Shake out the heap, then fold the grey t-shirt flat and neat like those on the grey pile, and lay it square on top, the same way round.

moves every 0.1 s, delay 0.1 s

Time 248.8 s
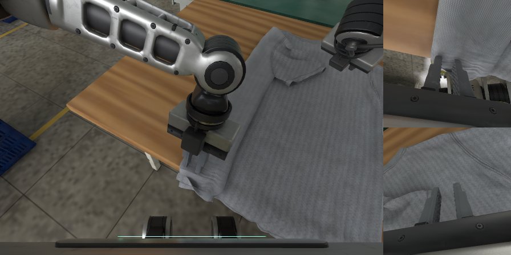C558 R604575351557569544560500420022e620514277 L502589282485595473587500452018e443513308 E500557

L487502476
L487503477
L491500484
L495494492
L498484499
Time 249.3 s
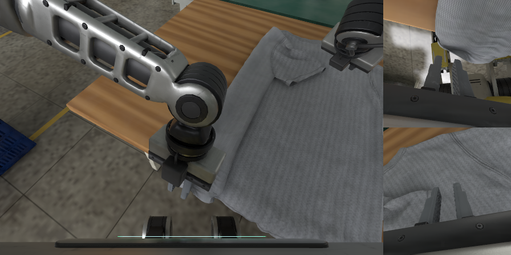C558 R604575351557569544560500420022e620514277 L496590271485595473588500452018e440512308 E500557

L498475502
L498473503
L498475505500500499500
L499479508502500499500
L499481511503500499500
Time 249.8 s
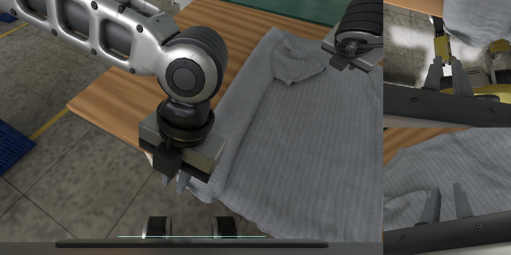C558 R604575351557569544560500420022e620514277 L495579273486595473588500452018e436507306 E500557

L499483516503500499500
L499485520503500498500e489489495
L499486523503500498500
L499487524503500498500
L499490521503500499500
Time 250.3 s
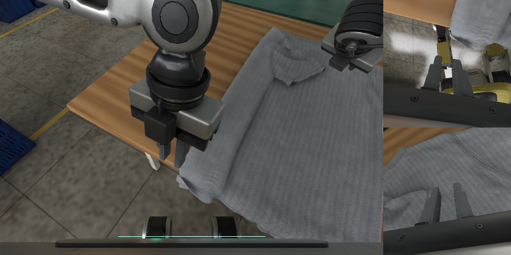C558 R604575351557569544560500420022e620514277 L495570282489597479588500452018e431502303 E500557

L499494516502500499500
L500497509
hold
hold
hold
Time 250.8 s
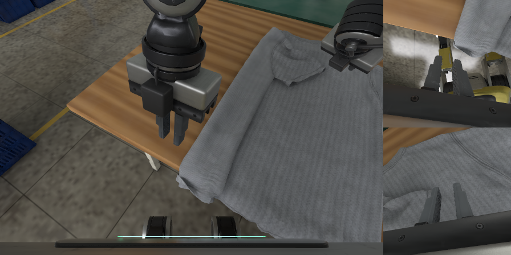C558 R604575351557569544560500420022e620514277 L494567289490598482588500452018e429501302 E500557

R498497497499498502520 L502499510502498499526
R495493493497496503500 L505497522505497498500
R493488488495493505500 L507494534508496497500
R491485486493491507500 L508493543509494496500
R490485484492491508500 L508493546510493496500e499494498
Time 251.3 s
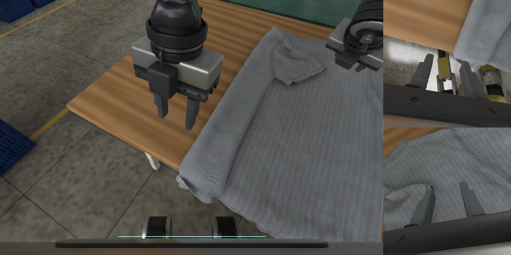C558 R602571346548576543567500426042e623513271 L497564302495599491590500457044e428501302 E500557

R488487484493491508500 L506494544511493496500
R489490484493491507500 L503494539511494496500
R489492485493491507500 L499496534510494495500
R487495487493490505500 L494498528509495496500
R483496490494488503500 L490499522508496498500
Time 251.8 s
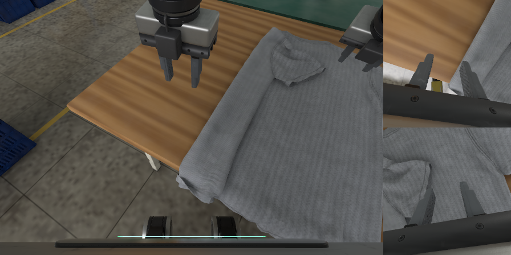C558 R596566338532586540578500437042e627513264 L498562321502600507595500467044e427499301 E500557

R477497494494487501500 L487500520508496499500
R471498498494487501500e493490512 L485500520507496499500
R464498502495487501500e488488520 L483500520507496498500
R459498505495487501500e484486525 L482500519507497498500
R454499507495487501500 L481500518507497499500
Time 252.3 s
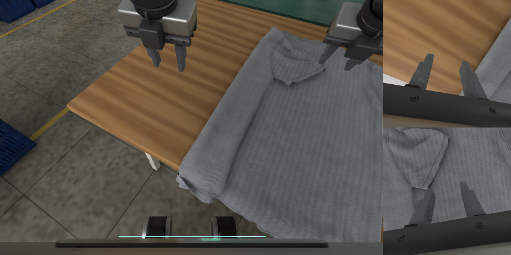C558 R581565337521591537591497458042e624510267 L490562332504598521597501475044e420500299 E500557

R450498510495487501500 L480500518507496499500
R448498512495488501500 L479500518507496499500e485499492
R446499513495487501500 L479500518507496499500
R445499513495487501500 L479500518507497499500
R444499513495487502500 L480500517507497498500
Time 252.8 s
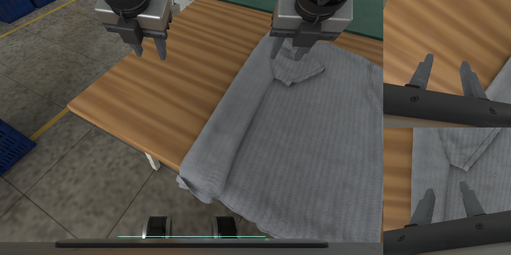C558 R550564343510594531598495483042e606503289 L478562342504594535598502482044e410501294 E500557

R445498512495487502500e459495528 L481500517507496499500
R447499511495487501500 L482500516507496499500
R450499509495487501500 L484500516507496499500
R453499506495487502500 L485500516506496498500
R459499503495487502500 L487500516506497499500
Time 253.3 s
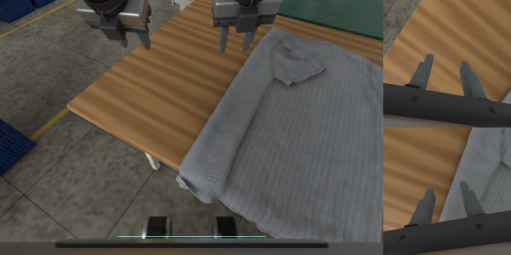C558 R522563348502597523600496508042e585503301 L469562351504588547599501489044e404504291 E500557

R464500500495487501500 L489500516507497499500
R470500496495487501500 L492500515507496499500
R476500491495488501500 L495500515507496498500e500500500
R484500485494489500500 L499500516506498499500
R490501480493491498500 L502501519505499500500
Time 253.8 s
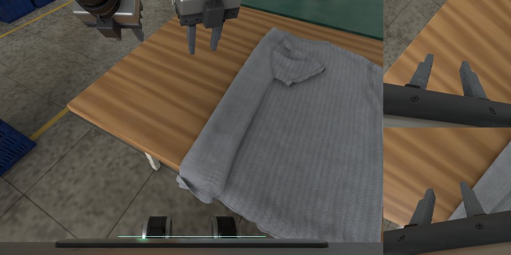C558 R507563344497599512595499531042e574505305 L465562359503582557600500495044e403505291 E500557

R496503476492492497500 L506503523505500500500
R501504472491493496500 L509504528505500499500
R505505468490494496500 L512505532504500499500
R509506465490494495500 L515506536504501500500
R513508462491494495500 L517507540504501500500e530506518
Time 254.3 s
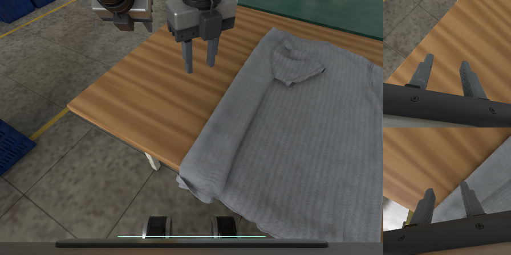C558 R508565329503600496590499543042e574506305 L470565375503577563600500495044e412509298 E500557

R516508460491493496500 L519507542504501500500
R519508457490493496500e514500496 L521508543504500500500
R520508457490494495500 L522508543504500499500
R519507463492495496500 L519507536504501499500
R515505472495496497500 L514504525503501500500
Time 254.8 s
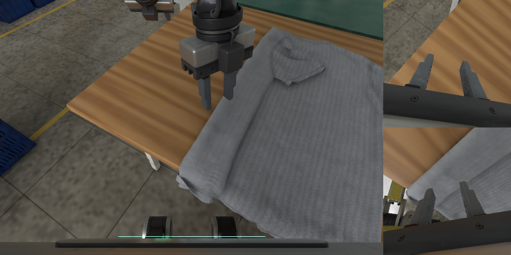C558 R518569307513597481584500554042e581506304 L480568397504573568600500494044e431516306 E500557

R508503485497498499500 L508502513502500500500
hold
R500500500 L499500501
hold
hold
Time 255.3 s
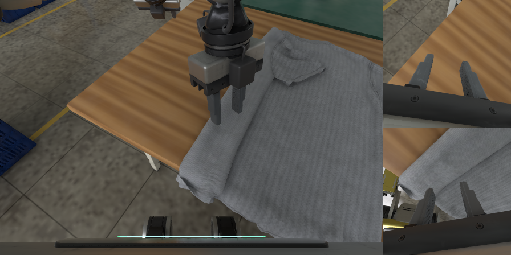C558 R520570303514597478583500555042e583507303 L482569401504572569600500494044e435518307 E500557

B500500495
B500500487
B500500477
L502500500 B500500468
R501500500 B500500460
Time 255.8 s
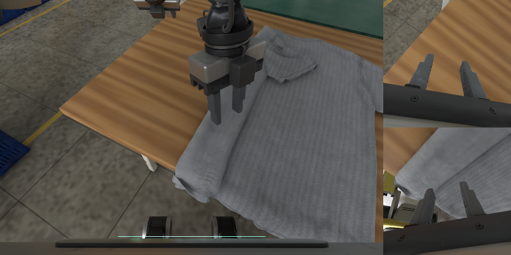C558 R520570303514597478584500555042e582507304 L482569401504572569600500494044e434518307 E500557

B500500452
B500500444
L501500500 B500500437
B500500431
B500500427
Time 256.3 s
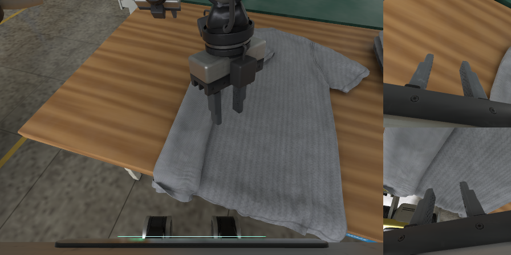C558 R520570303514597479584500555042e583507303 L483569401504572569600500494044e435518308 E500557

L501500500 B500500423
B500500420
R501500500500501500500 L501500500500501500500 B500500418
B500500417
B500500418
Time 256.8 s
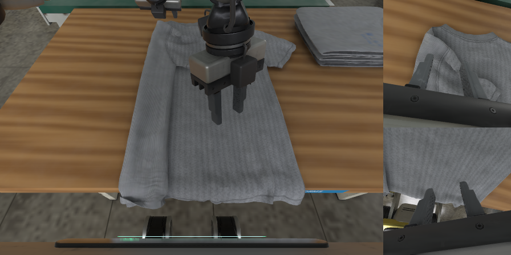C558 R521570303513597478584500554042e584507303 L483569401505572569600500493044e435518308 E500557

B500500419
B500500422
B500500426
B500500431
B500500436
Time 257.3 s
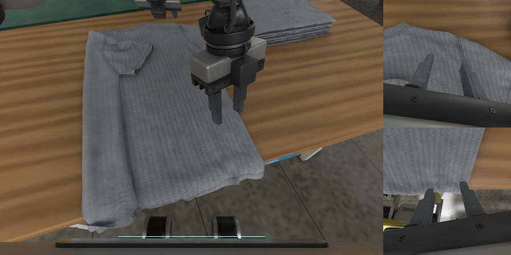C558 R521570303513597478584500554042e584507303 L483569401505572569600500493044e435518308 E500557

R499500500 L499500499 B500500442
B500500450
B500500458
L499499500 B500500466
L499499500 B500500475
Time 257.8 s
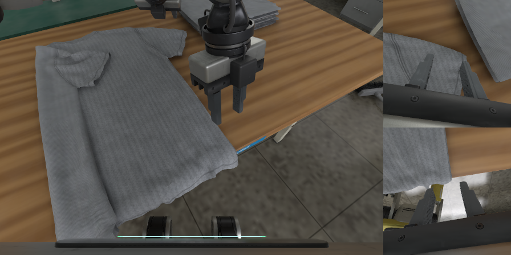C558 R520570303513597478584500554042e582507304 L483569400505572569600500493044e434518307 E500557

R499500500500499499500 L498500500 B500500485
L498501500500499500500 B500500494
hold
L500500500
hold
hold
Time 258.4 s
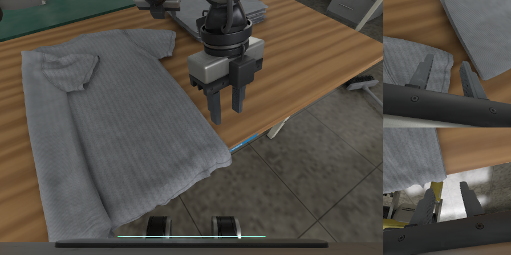C558 R520570303514597479584500555042e583507303 L482569400504572569600500494044e435518307 E500557

R500504498501500501500 L501504503
R499508496502500502500 L503508506500501500500
R499513495504500502500 L505513509500502500500
R499517495505500503500 L506516511501502500500
R499519494505500504500 L506519511501502500500
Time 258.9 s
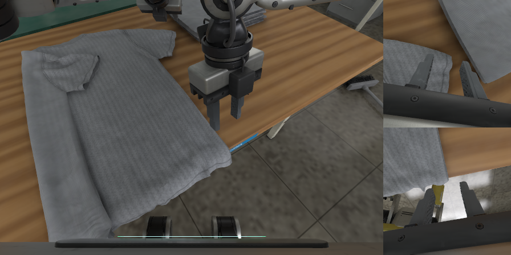C558 R520575301511598484584500555042e584508303 L484574404505572570600500492044e439522308 E500557

R500520495505500504500 L506519511501502500500
R500520496505500503500 L504519510501502500500
R500520497505501503500 L503520509501502500500
R500520497503501503500 L502521508
R501520497502500502500 L502520506500501500500
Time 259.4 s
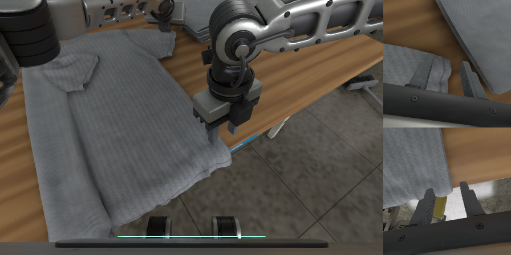C558 R520586299505600492584500554042e587513303 L486585409508571570599500489044e448531309 E500557

R501517498 L501516505
R501512499 L500512503
R500506500 L500506501
hold
R501501500 L500502500
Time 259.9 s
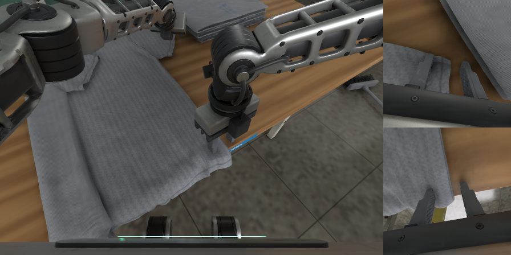C558 R520591299504600493584500555042e587516304 L486590411508571570599501488044e452536308 E500557

hold
hold
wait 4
R499501499500500499460 L499501501500500499460
R497501498500500499460 L497501501500500499460
R497501498500500499466 L495502501500500500460
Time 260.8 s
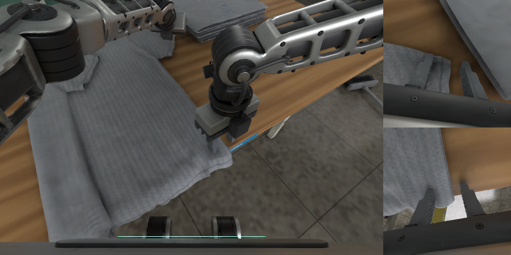C558 R519591298504600493584500555018e586516304 L486590411508570571599500488027e452536308 E500557

R497501498 L497502500500500500494
R496501498 L496502500
R496501497 L495502500499500500500
R496501497 L494502501
R496501497 L494502501
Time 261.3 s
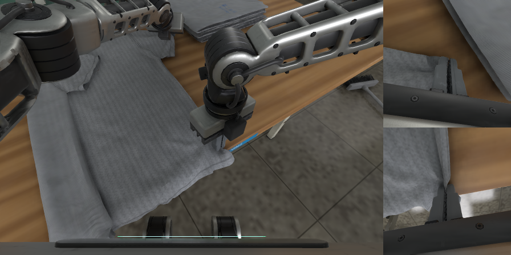C558 R518591297505600493584500554003e584516305 L484590411509570570599500488004e450536308 E500557

hold
hold
hold
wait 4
R500498500499500500500 L498495500
R499495500 L498487499500499500500
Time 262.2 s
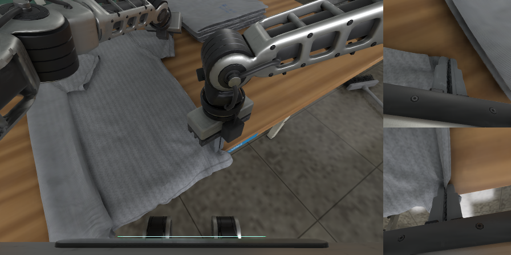C558 R517591297505600493584500554003e583516305 L483589411509571570599500488004e449535308 E500557

R498490499499500500500 L496476498500498500500e487481502
R498487498 L495470497e486476502
R497486498498499499500 L493469496499497500500
R496487498498500498500 L491470494499496500500
R494488497498500498500 L487471492500495500500
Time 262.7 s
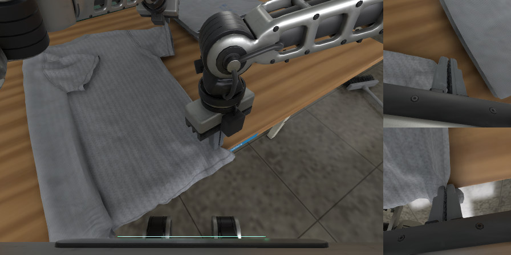C558 R515585296506599490584500555002e582513305 L480575409505571570600500493004e442524309 E500557

R494488495498500498500 L485472491500495500500
R493488495497500498500 L483474489500494500500
R492489495497500498500 L482475488500493500500
R492490495497500498500e488494502 L480477488500493500500
R491491494496500498500e487494502 L479479487500492500500
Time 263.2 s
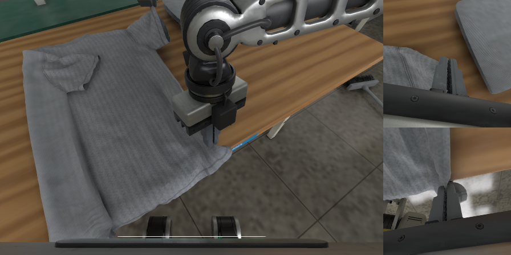C558 R512579293510598485584500555002e577510306 L471561403497571571600500504004e430514306 E500557

R490492493496500498500 L477481486500491500500
R490493493496500498500 L476483485500491500500
R489493493496500497500 L475485484500491500500e482486491
R489494493496500497500 L474486483499491501500e483485490
R489495492495500497500 L473488483499490500500e483488490
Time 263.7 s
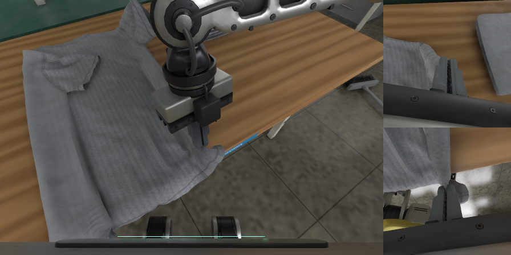C558 R506575290514597478584500555002e569509307 L458552395485571569598500521003e420507301 E500557

R488496492495500497500 L473491483500490500500e483491490
R488496493495500497500 L472493483500490500500
R488497492496500497500 L471493483500489500500
R488498492496500498500 L471495482500489500500
R488499492497500498500 L472498482500489500500
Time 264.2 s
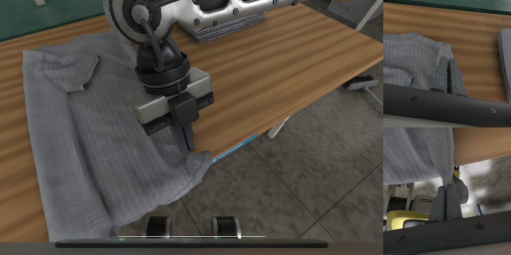C558 R500573285519593470584500555002e560510308 L442548385472571565592500539003e410503295 E500557

R487499492498500499500 L471500482500489500500
R487500492 L471502482499490501500e486497489
R488502492 L471504482499490501500e486497488
R488502491 L472504482500489500500
R488503492 L472507482500489500500
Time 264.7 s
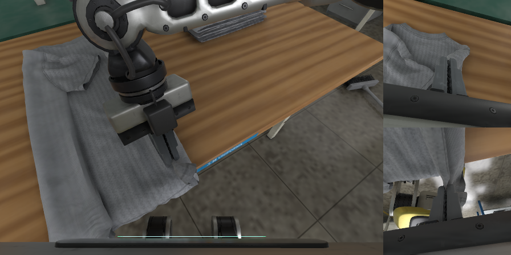C558 R493573281520593468584501555002e553510308 L427548375460571558582500557003e402502289 E500557

R488504492 L472509482500490500500
R489505493 L473512483500490500500
R489506492 L474514483500490500500
R489507492 L475516484499491500500
R490507493 L476517484499491500500e490504491
